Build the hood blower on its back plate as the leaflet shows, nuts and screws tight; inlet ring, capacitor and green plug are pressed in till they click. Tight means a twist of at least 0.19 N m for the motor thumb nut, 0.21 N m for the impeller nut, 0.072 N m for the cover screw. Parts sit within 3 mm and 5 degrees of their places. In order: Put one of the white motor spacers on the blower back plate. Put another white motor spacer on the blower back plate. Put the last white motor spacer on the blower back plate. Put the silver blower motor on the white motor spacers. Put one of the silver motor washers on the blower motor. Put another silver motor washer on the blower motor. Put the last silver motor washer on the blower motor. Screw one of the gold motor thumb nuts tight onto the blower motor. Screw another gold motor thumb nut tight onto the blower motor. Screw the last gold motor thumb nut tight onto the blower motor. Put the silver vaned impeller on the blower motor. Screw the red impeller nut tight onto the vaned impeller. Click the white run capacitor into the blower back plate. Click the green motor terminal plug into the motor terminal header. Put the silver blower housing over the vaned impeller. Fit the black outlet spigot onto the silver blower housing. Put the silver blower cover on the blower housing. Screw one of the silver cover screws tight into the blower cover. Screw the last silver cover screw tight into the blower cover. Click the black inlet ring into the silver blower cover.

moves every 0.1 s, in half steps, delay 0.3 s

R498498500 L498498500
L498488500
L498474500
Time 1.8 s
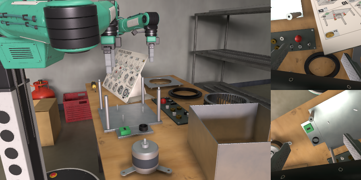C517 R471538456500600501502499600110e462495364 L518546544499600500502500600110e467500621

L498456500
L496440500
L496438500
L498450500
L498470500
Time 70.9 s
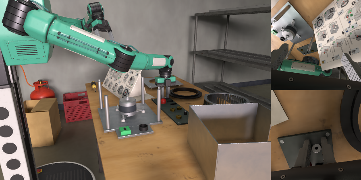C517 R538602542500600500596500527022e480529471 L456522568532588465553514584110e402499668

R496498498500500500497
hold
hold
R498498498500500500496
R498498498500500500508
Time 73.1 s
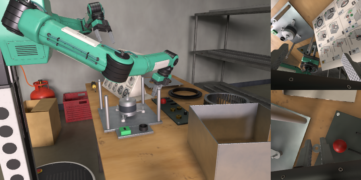C517 R519590520467593518567510573017e478532440 L456522568532588465553514584110e402499668

R459492449515470519500
R461490451515470517500
R461490451517468517500
R461490451517468517500
R465492453513472517500e499486480
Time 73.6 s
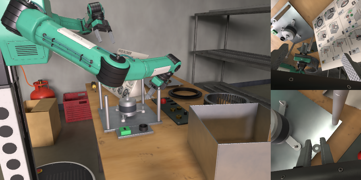C517 R509588507447583518543508590017e474533430 L456522567532588465553514584110e402499668

R471492462511476515500e505474482
R482494477507486509500e507482492
hold
hold
hold
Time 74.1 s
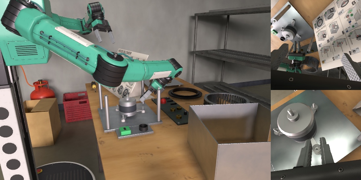C517 R501586495432573512518500598017e473531423 L456522567532588465553514584110e402499668

hold
R498512498
R498526498
R498532498
R498530500
R498526500
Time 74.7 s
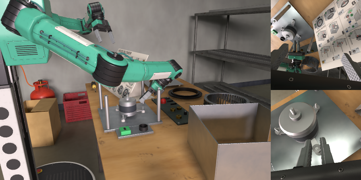C517 R500588495432572512517499598017e473530422 L456522567532588465553514584110e402499668

R498520500
R498516500
R498514500
hold
hold
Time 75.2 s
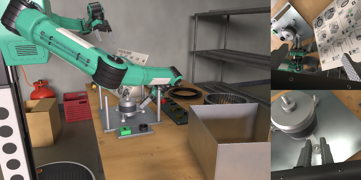C517 R500595495432572512517500598017e472533425 L456522567532588465553514584110e402499668

R498498498
hold
R498498500500500500510
R498498500500500500509
hold
hold
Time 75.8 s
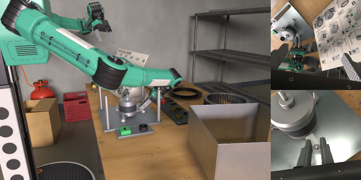C517 R500597495432572512517499598017e472534425 L456522567532588465553514584110e402499668

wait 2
R498482500500500500510
R502468500498500498500
R520462499497500488500
R542470501496500476500
R558482502494500468500
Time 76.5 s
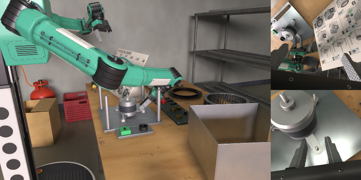C517 R501595495432572512517500598036e472534425 L456522567532588465553514584110e402499668

R564496503495500464500
R568502503493500463500
R570502501493500461500
R570500501493500461500
R568500501493500461500
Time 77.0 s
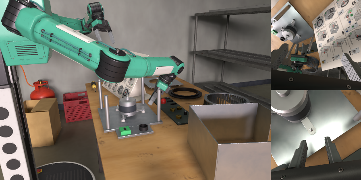C517 R514590495452587509517500598036e475527424 L456522567532588465553514584110e402499668

R568498503493500461500
R568498501495500462500
R560498500494500468500
R548498499496500474500
R528498500497500484500
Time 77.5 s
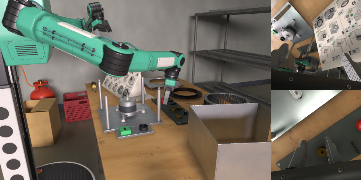C517 R533591496484599503517500598036e478523426 L456522567532588465553514584110e402499668

hold
hold
hold
hold
R496510500
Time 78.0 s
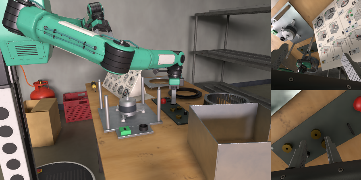C517 R542591496500600500517500598036e479521428 L456522567532588465553514584110e402499668

R496526500
R496538502
R498542502
R498536500
R498526498
R498512498
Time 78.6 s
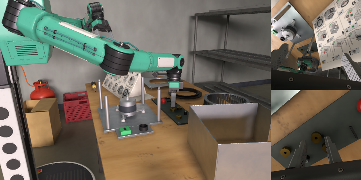C517 R541596496500600500517500598036e479523429 L456522567532588465553514584110e402499668

hold
R498498500
hold
hold
hold
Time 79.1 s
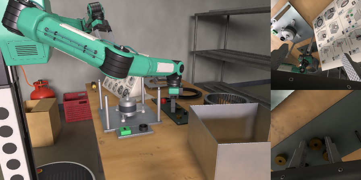C517 R541602496500600500517500598036e478526430 L456522567532588465553514584110e402499668

hold
R498496502
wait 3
R498498498500498498492
hold
R498498498500500500500
R498498500500502500492
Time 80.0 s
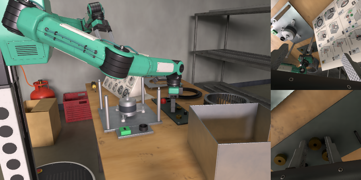C517 R541602497500600500517500598036e478526430 L456522567532588465553514584110e402499668

R498498500500500500500
R498498500500500500492
hold
R498498500500500500492
hold
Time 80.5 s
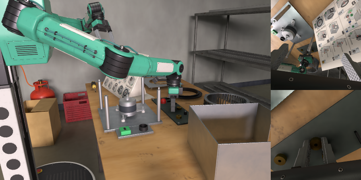C517 R541602497500600500517500599023e478526430 L456522567532588465553514584110e402499668

hold
R498482500
R496462498
R482442493500494500500
R463434485500488500500
R436436473500480500500
R414446464500474502500
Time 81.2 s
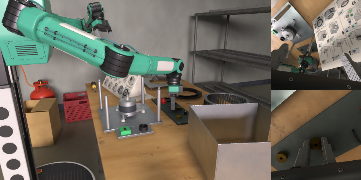C517 R541598497500600500517500599022e478524429 L456522567532588465553514584110e402499668

R403452459500470502500
R401454459500470502500
R403454459500468502500
R402454461500468502500
R402454461500470502500
